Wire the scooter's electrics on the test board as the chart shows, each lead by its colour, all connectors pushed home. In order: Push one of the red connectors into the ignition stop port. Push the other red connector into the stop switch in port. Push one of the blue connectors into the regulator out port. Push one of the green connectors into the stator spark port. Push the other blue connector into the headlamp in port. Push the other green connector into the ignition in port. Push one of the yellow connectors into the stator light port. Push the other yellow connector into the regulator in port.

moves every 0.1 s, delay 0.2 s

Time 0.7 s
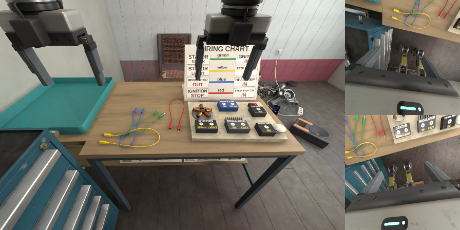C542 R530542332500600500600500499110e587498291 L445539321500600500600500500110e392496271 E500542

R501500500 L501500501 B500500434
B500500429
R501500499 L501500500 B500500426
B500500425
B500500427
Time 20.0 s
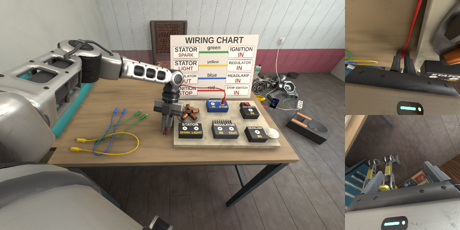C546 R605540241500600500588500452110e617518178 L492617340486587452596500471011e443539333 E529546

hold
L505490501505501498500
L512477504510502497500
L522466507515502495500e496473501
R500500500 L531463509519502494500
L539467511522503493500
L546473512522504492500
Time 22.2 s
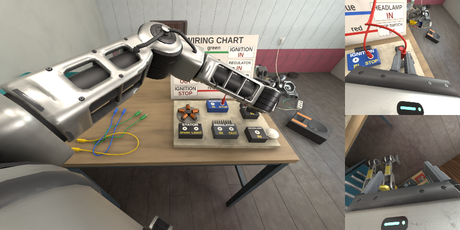C546 R605541241500600500588500452110e617518178 L581591360539557572588500453011e493531321 E529546

L501507502
L499503500
hold
hold
hold
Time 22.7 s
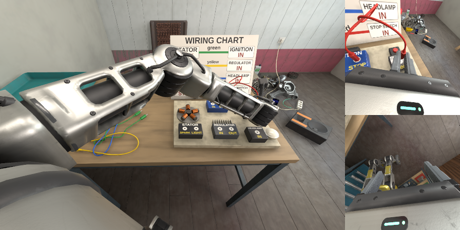C546 R605541241500600500588500452110e617518178 L585597361543550576587500451011e497537318 E529546

hold
hold
hold
L500501500
L501503500500500501500
L501505499
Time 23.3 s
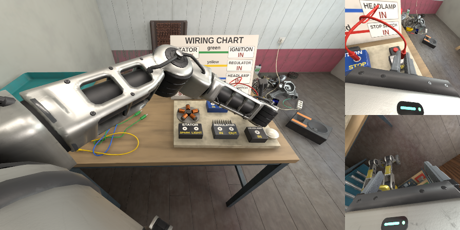C546 R605541241500600500588500452110e617518178 L585597361542550576587500451011e497537318 E529546

L500506500
L499507500e503502498
L500507500
L500508500
hold
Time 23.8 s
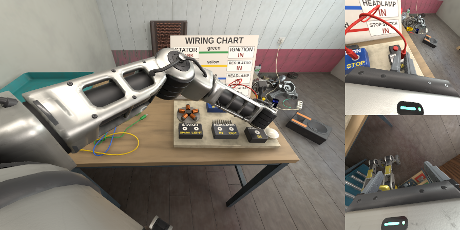C546 R605541241500600500588500452110e617519178 L585599361542549576587501451011e498539318 E529546

hold
hold
L500502501
L500498501
L500494501
L500495500
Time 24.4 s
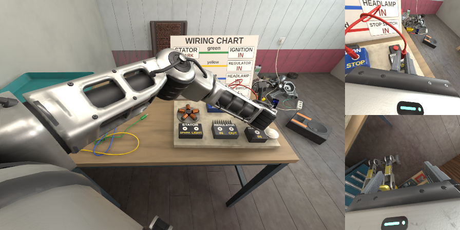C546 R605541241500600500588500452110e617519178 L585600361542550576587501451011e498539318 E529546

L500501499
L500504500
L500507500
L500507500
L500506500
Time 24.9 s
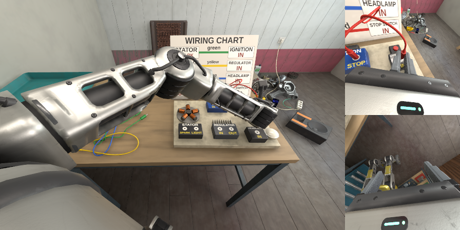C546 R605541241500600500588500452110e617519178 L585599361542550576587500451011e498538318 E529546

hold
hold
L500508500
L499512500
L499512500
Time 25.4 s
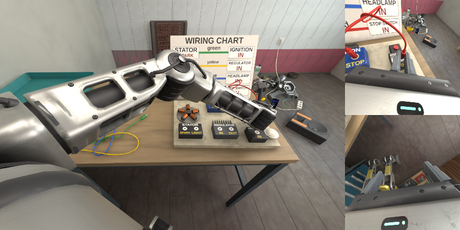C546 R605541241500600500588500452110e617519178 L585600361542550576587501451011e498540318 E529546

L500514500
L500514500
hold
hold
L500506500
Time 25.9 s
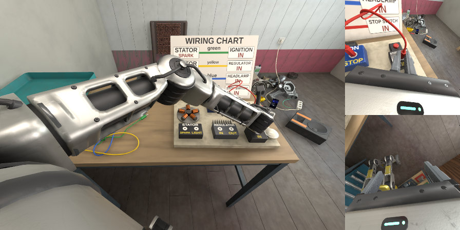C546 R605541241500600500588500452110e618519178 L585603361542548577587500452011e499542317 E529546

L500502500
L500500500e502495500
L500498500
hold
hold
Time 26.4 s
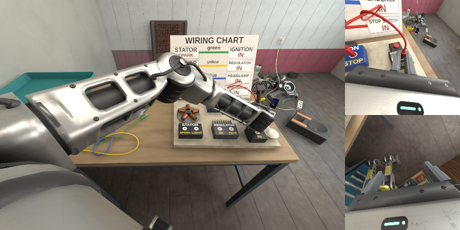C546 R605541241500600500588500452110e617519178 L585602361542550576587500451011e498541317 E529546

L500498500500500500515
hold
hold
hold
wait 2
L498500498
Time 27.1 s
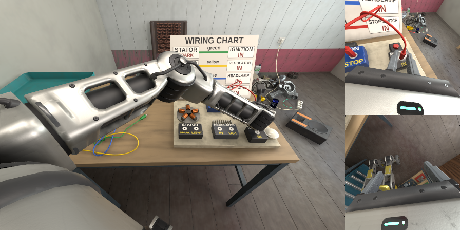C546 R605541241500600500588500452110e617519178 L585602361542550576587500451026e498540317 E529546

L493494489499501501500
L487485481498504501526
L479476482494511504500
L472471487491517507500e456456525
L467473493489520509500e450455521
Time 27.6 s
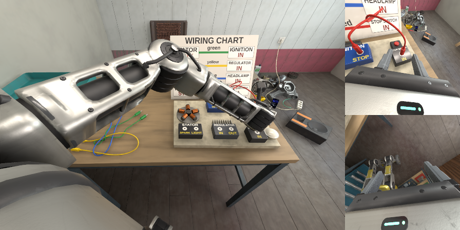C546 R605541241500600500588500452110e617519178 L581597355545553572585501447052e495536320 E529546

L464479497489522510500e451459514
L461484500490523511500
L459487500490522512500
L461489500492520512500
L463489501494519511500e463492502
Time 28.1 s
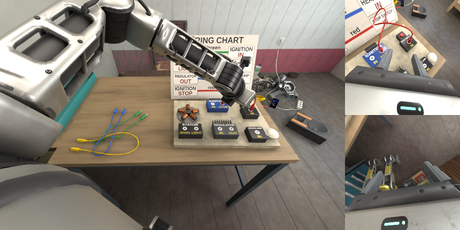C546 R605541241500600500588500452110e617519178 L561585353555573540558501419052e469513330 E529546

L461490502494520512500e459507505
L457491502494521513500
L455491502496522514500
L454493502497523515500
L453496502498523515500
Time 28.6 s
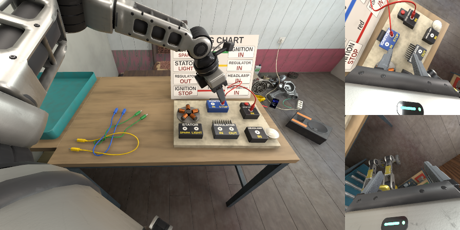C546 R605541241500600500588500452110e617518178 L539579354546588512524501403052e449509331 E529546

L451498504499522515500e483499497
L451499505500522515500
L451500505502523515500
L451501506503523515500
L450501506504522515500e485496495
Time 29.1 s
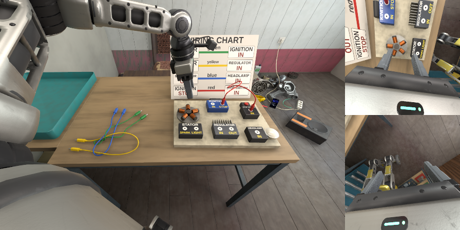C546 R605541241500600500588500452110e617518178 L513577355522597496482500402052e437510330 E529546

L450501507506522514500e482494493
L451500508507522513500e479496492
L452502508507522513500e475502491
L453504508508522512500e473510491
L455508509510522511500
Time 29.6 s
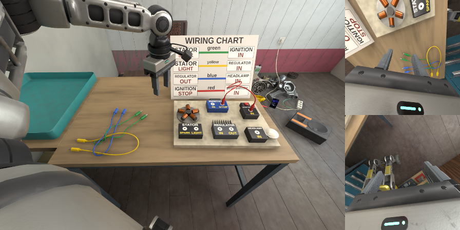C546 R605541241500600500588500452110e617519178 L487578359496600503443500418052e427509326 E529546

L457512509511522510500e468517487
L459515508511521509500e466520484
L460518508512521508500e466526481
L461519509513522507500e462528474
L461520509514522506500
